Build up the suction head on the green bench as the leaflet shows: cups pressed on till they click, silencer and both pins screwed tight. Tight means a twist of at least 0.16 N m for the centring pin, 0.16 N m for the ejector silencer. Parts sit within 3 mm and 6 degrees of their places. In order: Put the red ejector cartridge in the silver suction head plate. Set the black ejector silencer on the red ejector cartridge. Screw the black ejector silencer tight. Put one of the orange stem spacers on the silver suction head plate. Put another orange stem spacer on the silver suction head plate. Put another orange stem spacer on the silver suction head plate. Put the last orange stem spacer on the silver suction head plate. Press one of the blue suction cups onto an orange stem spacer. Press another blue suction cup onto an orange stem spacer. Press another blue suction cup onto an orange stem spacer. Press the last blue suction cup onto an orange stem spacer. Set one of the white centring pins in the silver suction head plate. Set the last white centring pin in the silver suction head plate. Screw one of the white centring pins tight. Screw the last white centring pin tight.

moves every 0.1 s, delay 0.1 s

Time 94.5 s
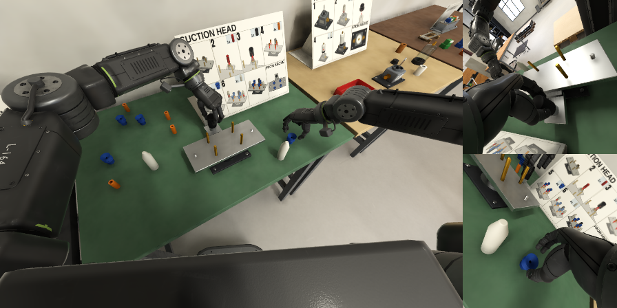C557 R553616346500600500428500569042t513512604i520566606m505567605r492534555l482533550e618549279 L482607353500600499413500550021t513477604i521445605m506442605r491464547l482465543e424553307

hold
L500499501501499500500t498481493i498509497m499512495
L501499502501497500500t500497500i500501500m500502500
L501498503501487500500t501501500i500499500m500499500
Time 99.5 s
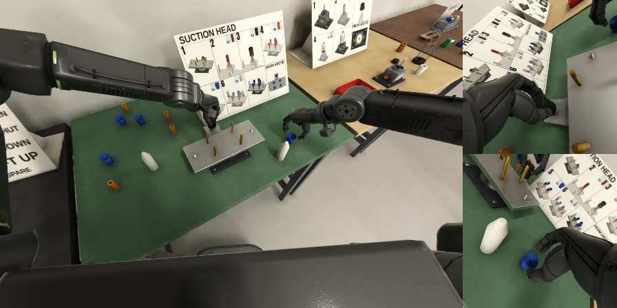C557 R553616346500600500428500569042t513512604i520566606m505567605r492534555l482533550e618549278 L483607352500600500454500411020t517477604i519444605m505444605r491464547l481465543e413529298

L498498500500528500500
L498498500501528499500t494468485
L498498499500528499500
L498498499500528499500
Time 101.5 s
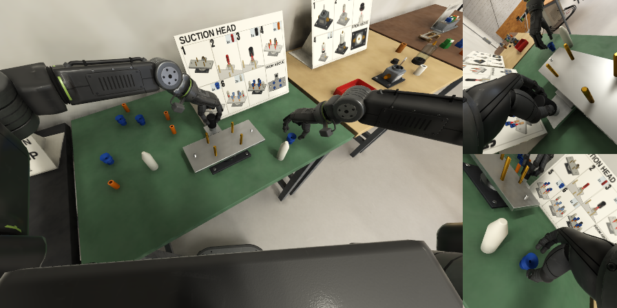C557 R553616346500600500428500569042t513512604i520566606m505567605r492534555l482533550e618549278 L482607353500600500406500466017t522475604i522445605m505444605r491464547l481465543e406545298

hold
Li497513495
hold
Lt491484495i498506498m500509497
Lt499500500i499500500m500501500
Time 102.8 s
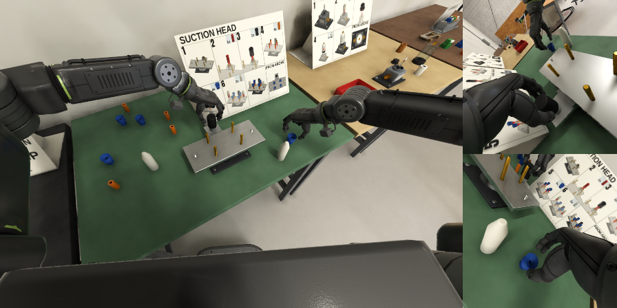C557 R553616346500600500428500569042t513512604i520566606m505567605r492534555l482533550e618549278 L482606353500600500405500468039t516486604i522435605m506434605r491465549l481466545e407545298

Lt498500500r500500502
Lr500500502l500500501
Ll500501502
L501500499r500500502
hold
Lr500500501
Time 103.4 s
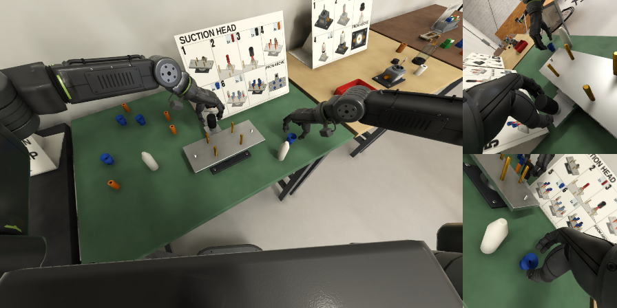C557 R553616346500600500428500569042t513512604i520566606m505567605r492534555l482533550e618549278 L482606353500600500405500468040t513487604i520435605m506434605r491466554l482467549e407545298

hold
Lr500501501
L499499498
Lt499497500i500503500m500503500
L499500498t499495500i500505500m500505500
L499501498500502500500
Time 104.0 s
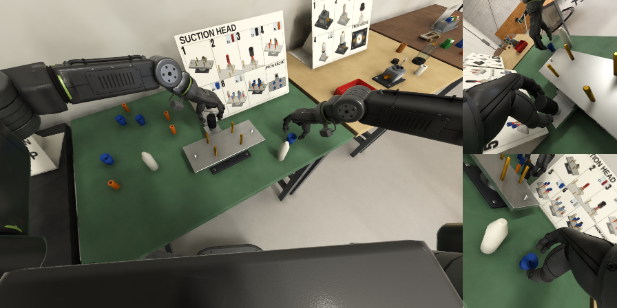C557 R553616346500600500428500569042t513512604i520566606m505567605r492534555l482533550e618549278 L482606353500600500405500468037t513486604i520436605m506436605r491466555l482467550e407545298

L499502498500510500500t500496500i500504500m500505500
L499501499500519500500t500496500i500504500m500505500e508511505
L499500499500525500500i500504500m500505500
L499499499500527500500t500496500i500499500m500499500
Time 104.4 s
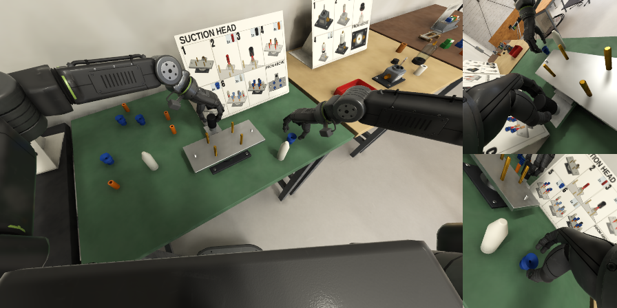C557 R553616346500600500428500569042t513512604i520566606m505567605r492534555l482533550e618549278 L482606353500600500401500485026t512480604i520441605m506442605r491466556l482467550e409548299

L499499499500528500500t500496500m500499500
L499499499500527499500t500496500
L500499499500519499500t501490498i499508499m499507498r500500499
L500499499500510500500t502478492i498516496m499514495r500500497l501499498
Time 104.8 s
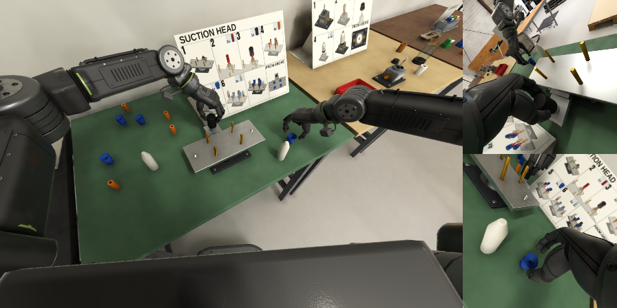C557 R553616346500600500428500569042t513512604i520566606m505567605r492534555l482533550e618549278 L482606353500600500401500515024t513477605i520439605m505442605r491466555l482467550e414553302

Lt503469485i498521493m499518492
L499499498t502472487i498517494m500514494
Lt501478492i498513497m500510496r500500498l501500498
Lt501477491i497513497m500511496r500500498
L499498498500504500500t502472488i497516495m500513494r500500498l500500498
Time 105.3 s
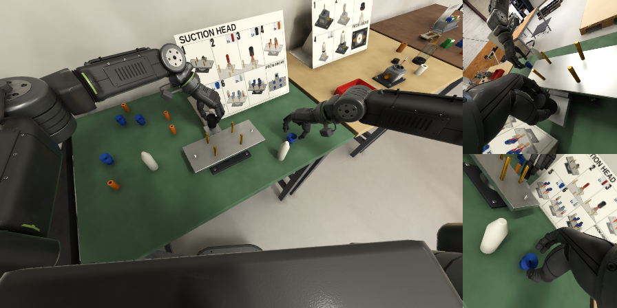C557 R553616346500600500428500569042t513512604i520566606m505567605r492534555l482533550e618549278 L482606353500600500402500518021t513477604i521442605m504444605r492466552l482467547e415553302

L499499499500512500500t502473489i498515495m500512495r500500498l500500498
L499499499500520500500t501478492i498513496m501510496r500500498e521502509
L499499499500526500500t501476490i498515495m501512495r500499498l500500498e528498511
L499499498500523500500t499472488i498517495m501513495r500499498
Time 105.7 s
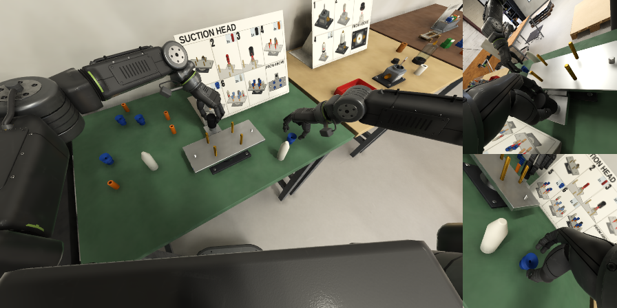C557 R553616346500600500428500569042t513512604i520566606m505567605r492534555l482533550e618549278 L482606353500600500405500532021t516477604i520441605m504444605r492466550l482467545e417554303

L499499497500515500500t498470486i498519494m501514494l500499499
L498498497t495470486r500499499l500499499
Lr500499499
Lt492470486l500499499
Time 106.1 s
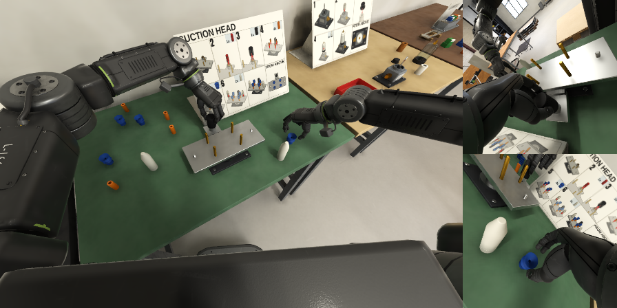C557 R553616346500600500428500569042t513512604i520566606m505567605r492534555l482533550e618549277 L482606353501600500412501547020t520476604i520441605m504446605r492465548l482466543e423553305

hold
Lt497478492i498515496m500510496r500499499
Lt497492498i499505499m500503499r500499500
Lt500501500i500499500m500499500r500500501l500501501
L498497497t500501500m501498500r500501501
L498497497t500502500i501498500m501498500
L498497497t500502500i500498500m501498500e503495502
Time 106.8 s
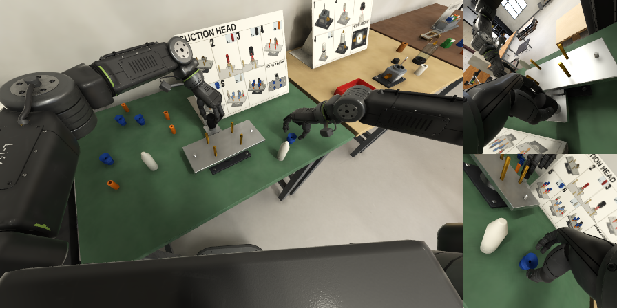C557 R553616346500600500428500569042t513512604i520566606m505567605r492534555l482533550e618549277 L482606353500600500412500547025t520478604i520439605m504443605r492465548l481466543e423553305

L498495498t499506500i500495500m500495500r500500501e502494501
L499486499t496507500m501493499r500500503l501501502
L498476499500499500500t495506500i500498500m501493499r500501503l501501505e500486500
L493473502500493500500t495503500i500501500m501497500e493480496
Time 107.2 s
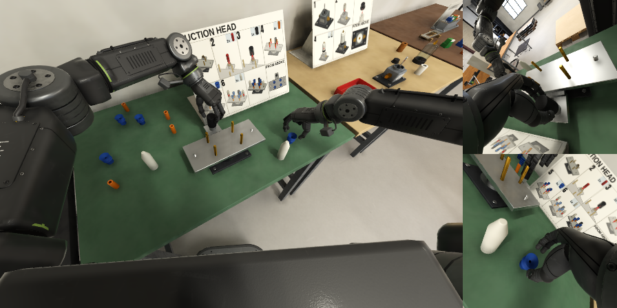C557 R553616346500600500428500569042t513512604i520566606m505567605r492534555l482533550e618549278 L482602353500600500412500547037t516485604i520434605m505436605r492465550l482467546e423549306

L485477505500485500500t496497501i500503500m500503501r500501505l500500504e485481494
L478486509500479500500t498495501i500505500e480488492
L473494511500477500500t499495500i500505500m500505500l500500502e477494490
L470500512500476500500t500495499e476498489
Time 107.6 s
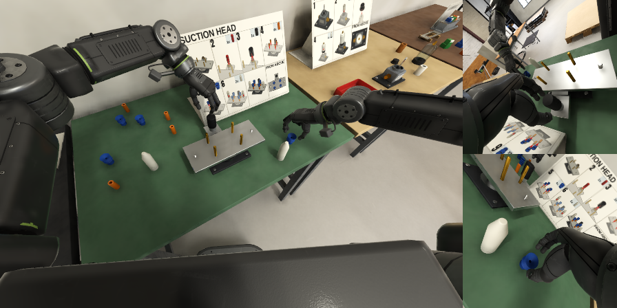C557 R553616346500600500428500569042t513512604i520566606m505567605r492534555l482533550e618549278 L476596356500600500404500528030t513482605i520439605m505439606r492466555l482467550e417544303

L470504512500476500500t501487497i499507499m500507498r500500498l500500499e477498488
L471506512501476500500t499500500i500501500m500501500r499500500l501500500
L471507512501476500500t499503501r500500501
L471508512500476500500r500500501l500500501
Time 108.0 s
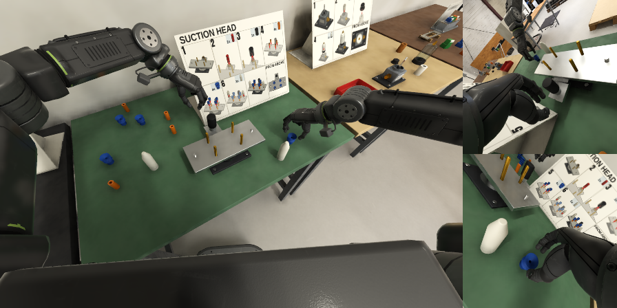C557 R553616346500600500428500569042t513512604i520566606m505567605r492534555l482533550e618549278 L468598360500600500400500504021t513476604i520443605m505442605r491466555l482467550e411544300

L471509512500476500500
L472510512500476500500
L472510512501476500500
L472511512501476500500
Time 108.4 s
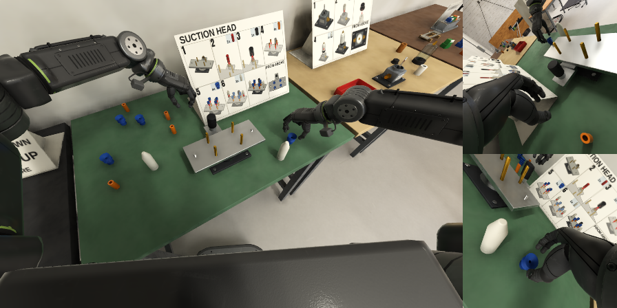C557 R553616346500600500428500569042t513512604i520566606m505567605r492534555l482533550e618549278 L457602366500600499404500472026t512480605i520441605m505441605r492466555l482467550e403544296

L472512512501476500500e490499493
L473512512500476500500e492498493
L473512512500476500500e495496496
L473512511500476500500
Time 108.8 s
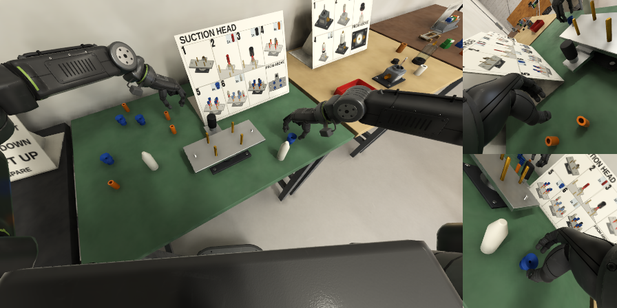C557 R553616346500600500428500569042t513512604i520566606m505567605r492534555l482533550e618549278 L448606370500600499416500446026t512480605i520441605m505441605r492466555l482467550e400544293

L473513511501476500500
L474515511501476501500
L476516510501477501500
L482517508500481501500
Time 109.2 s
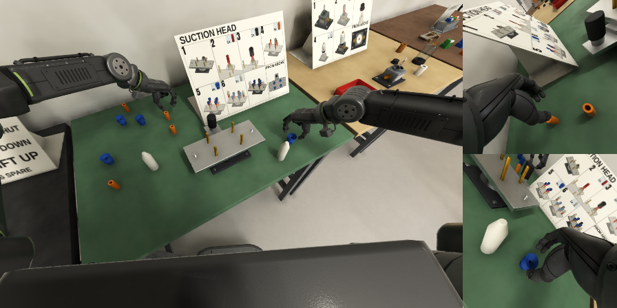C557 R553616346500600500428500569042t513512604i520566606m505567605r492534555l482533550e618549278 L439611374500600500435500424026t512480605i520441605m505441605r492466555l482467550e398543292

L489516504500487500500
L495512501
hold
hold
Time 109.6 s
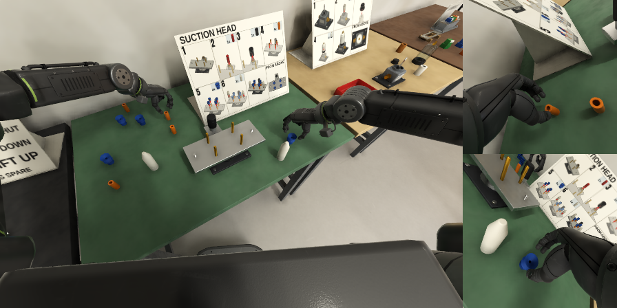C557 R553616346500600500428500569042t513512604i520566606m505567605r492534555l482533550e618549278 L436616376500600500444500417026t512480605i520441605m505441605r492466555l482467550e399544292

hold
hold
L499506499
L499512499t500495500i500503500m500503500
L499515499t500493500i500506500m500505500
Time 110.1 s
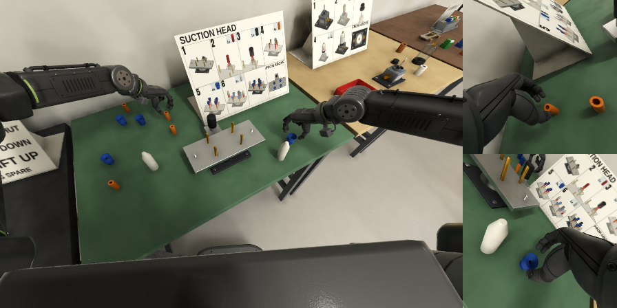C557 R553616346500600500428500569042t513512604i520566606m505567605r492534555l482533550e618549278 L436617376500600500444500417026t512480605i520441605m505441605r492466555l482467550e399544292

L499513499m500505500
L500509499t500494500i500506500m500505500
L500506498t500495500i500506500m500505500
Lt500495500i500506500m500505500
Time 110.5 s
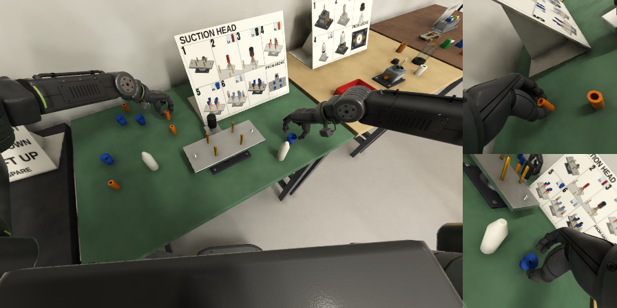C557 R553616346500600500428500569042t513512604i520566606m505567605r492534555l482533550e618549278 L436622376500600499443500418013t512473605i520448606m505447605r492466555l482467550e399547293

L500501499t500500499i500501500m500505500
Lt501497499i499503499m500501500
Lt501491498i499504499m500501499r500500499l500500499
Lt501491498i499504499r500500498l501500498
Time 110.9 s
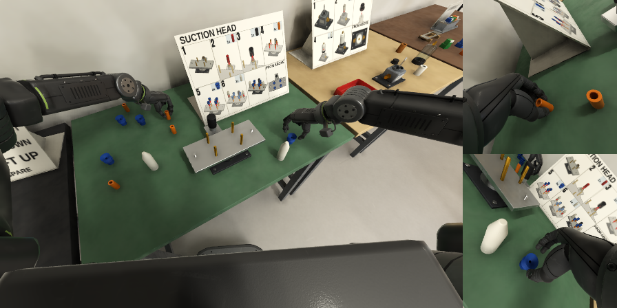C557 R553616346500600500428500569042t513512604i520566606m505567605r492534555l482533550e618549278 L436622376500600500443500417010t512473605i520450606m505450606r492466555l482467550e399548293

Lm500502499r500500497
Li499505498l501500498
Lr500500498l500500498
L501494498
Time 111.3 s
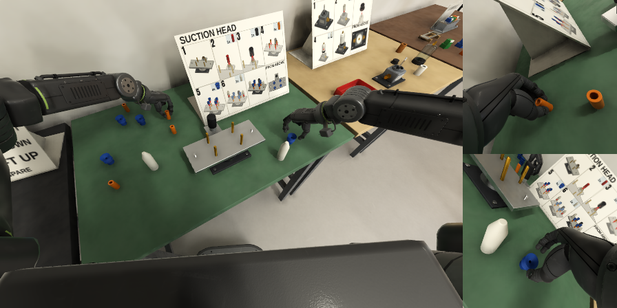C557 R553616346500600500428500569042t513512604i520566606m505567605r492534555l482533550e618549278 L436622376500600500443500417008t512471605i520450606m505450605r492466553l483467548e399548293

L503483497501501500500r500499498l500500498e500489500
L511471493501504500500e500480499
L525462487500509500500l500499499
L538459480500512500500t501492498r500499499l500499499
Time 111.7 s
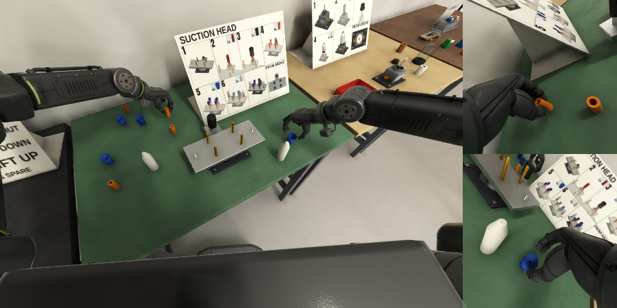C557 R553616346500600500428500569042t513512604i520566606m505567605r492534555l482533550e618549278 L438616375500600500441500419008t512471605i520450606m505450605r492466551l482467546e399544292

L548460475500514500500
L552462473500514500500
L555465472499514500500e512475502
L557467471499515500500e516477505
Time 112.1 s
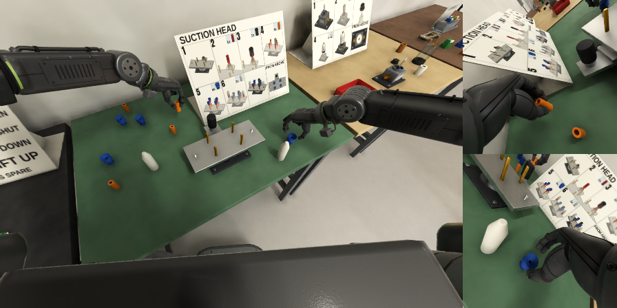C557 R553616346500600500428500569042t513512604i520566606m505567605r492534555l482533550e618549278 L454603367500600501430501429008t512471605i520450606m505450605r492465550l482466545e400535291

L558469471499515500500e518479506
L559472470500515500500e520482507
L560474470500515500500e523484509
L560478469500515500500e525486510
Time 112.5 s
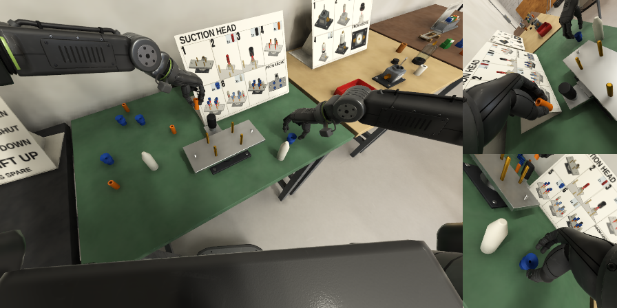C557 R553616346500600500428500569042t513512604i520566606m505567605r492534555l482533550e618549278 L476592357499600501417500444008t512471605i520450606m505450605r492465550l482466545e407525293

L559482470499514499500e528488511
L555489472499513499500
L548498475500512499500
L535507481500509500500
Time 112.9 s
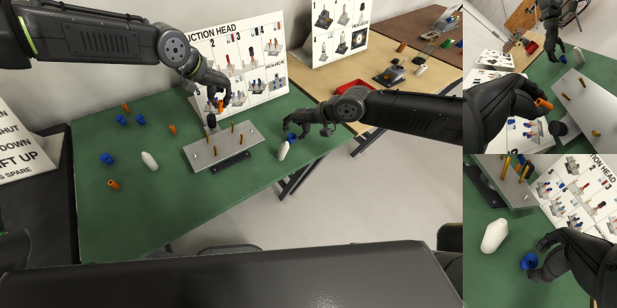C557 R553616346500600500428500569042t513512604i520566606m505567605r492534555l482533550e618549278 L495587347499600500409500458008t512471605i520450606m505450605r492465550l482466545e416521297

L520514488500506500500t502493498m500503498
L509515494
L502511497500502499500
hold
